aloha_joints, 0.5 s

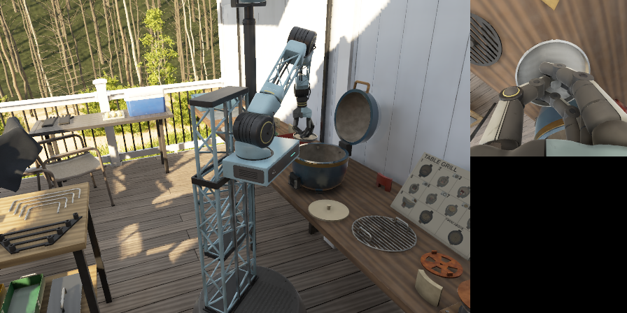R joints -80 46 22 93 -28 45 101, 13 730 199, 7 3 -100, 96 26 7, 10, tips 0 -6 173, 30 -8 172, 0 27 178, -30 -9 172. Torso joints 615. Base. Camera 691 -1177 894, -49 78 -38, 86 51 -5
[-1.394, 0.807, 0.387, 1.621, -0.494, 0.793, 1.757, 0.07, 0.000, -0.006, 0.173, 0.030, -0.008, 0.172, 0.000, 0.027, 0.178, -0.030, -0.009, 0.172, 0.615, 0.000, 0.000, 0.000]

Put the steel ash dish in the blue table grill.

[-1.304, 0.542, 0.380, 1.929, -0.418, 0.738, 1.827, 0.00, 0.000, 0.008, 0.165, 0.030, -0.008, 0.172, 0.000, 0.004, 0.170, -0.030, -0.009, 0.172, 0.615, 0.000, 0.000, 0.000]
